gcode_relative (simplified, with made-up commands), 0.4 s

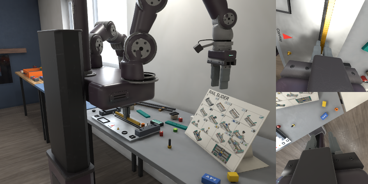R 301 -348 396, 1 0 -100, -35 -94 0, 38. L 383 361 50, 0 0 -100, 100 -1 0, 12. Base. Camera -408 -779 567, 60 76 -24, 79 -62 -1

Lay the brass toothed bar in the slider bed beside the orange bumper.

T2 G91 G1 X-2.0 Y-2.5 Z-7.6 A0.0 B0.0 C0.0 S0.2
